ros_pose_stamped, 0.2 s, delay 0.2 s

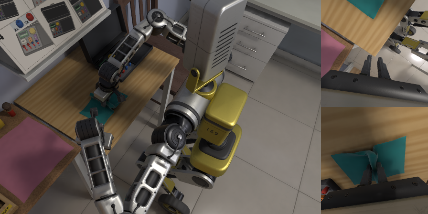R 396 124 21, 14 6 -99, 1 100 6, 16. L 269 323 82, 7 -18 -98, -94 -35 0, 18. Base. Camera -42 586 939, 20 -52 -83, -87 -48 9
right_pose: {position: {x: 0.3956, y: 0.1244, z: 0.0211}, orientation: {x: 0.008, y: 0.997, z: 0.032, w: 0.072}}
right_gripper: {position: 0.0155}
left_pose: {position: {x: 0.2693, y: 0.3226, z: 0.0822}, orientation: {x: 0.819, y: -0.566, z: 0.081, w: 0.053}}
left_gripper: {position: 0.0183}
base: {forward: 0.0000, left: 0.0000, turn_left: 0.000}

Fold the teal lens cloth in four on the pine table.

right_pose: {position: {x: 0.3951, y: 0.1225, z: 0.0223}, orientation: {x: 0.013, y: 0.990, z: 0.118, w: 0.072}}
right_gripper: {position: 0.0026}
left_pose: {position: {x: 0.2693, y: 0.3224, z: 0.0819}, orientation: {x: 0.819, y: -0.566, z: 0.081, w: 0.053}}
base: {forward: 0.0001, left: -0.0001, turn_left: 0.000}
